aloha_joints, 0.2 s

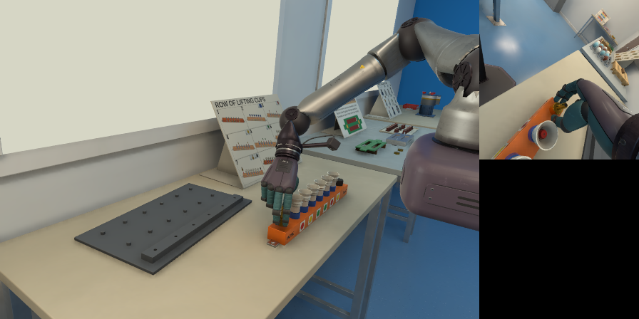R joints 61 78 55 106 142 -47 83, 396 -17 57, 0 0 -100, -25 97 0, 27, tips 13 27 124, 24 69 125, 6 69 125, -9 40 62, -21 40 56. Torso joints 848. Base. Camera 96 671 418, 51 -81 -29, -84 -55 6
[1.070, 1.363, 0.952, 1.847, 2.471, -0.820, 1.442, 0.28, 0.013, 0.027, 0.124, 0.024, 0.069, 0.125, 0.006, 0.069, 0.125, -0.009, 0.040, 0.062, -0.021, 0.040, 0.056, 0.848, 0.000, 0.000, 0.000]

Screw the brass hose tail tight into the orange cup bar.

[0.926, 1.403, 0.987, 1.722, 2.392, -1.137, 1.134, 0.31, 0.014, 0.024, 0.124, 0.024, 0.070, 0.125, 0.006, 0.069, 0.125, -0.009, 0.040, 0.064, -0.021, 0.040, 0.057, 0.848, 0.000, 0.000, 0.000]
